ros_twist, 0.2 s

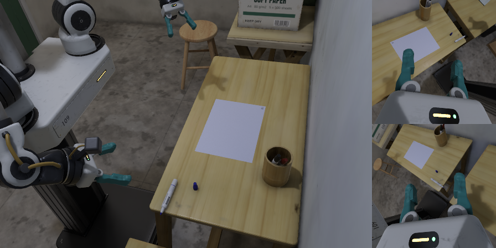R 387 -238 1129, 48 64 -61, 70 -69 -17, 72. L 339 340 1112, 55 -56 -62, -71 -71 1, 72. Camera 687 -556 1634, -27 65 -71, 95 30 -9

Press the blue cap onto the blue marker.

right_twist: {linear: {x: 0.001, y: 0.001, z: -0.100}, angular: {x: 0.00, y: 0.00, z: 0.00}}
right_gripper: {position: 0.072}
left_twist: {linear: {x: 0.000, y: -0.004, z: -0.104}, angular: {x: 0.00, y: 0.00, z: 0.00}}
left_gripper: {position: 0.072}
